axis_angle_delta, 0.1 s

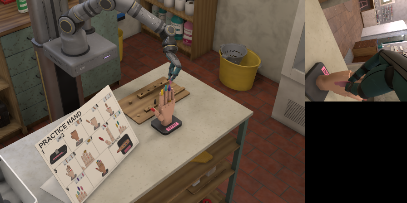R 588 176 184, 8 -51 -86, 99 -7 13, 0, tips 13 33 104, 14 46 105, 6 36 56. Base. Camera 1618 -879 1251, -57 52 -63, 67 74 0

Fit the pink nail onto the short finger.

position: 4.0 -3.3 4.6; rotation: -0.63 -0.77 0.04 0.2; thumb: 0.1 0.6 -0.2; index: 0.1 -0.5 -0.2; middle: 0.0 0.0 0.0
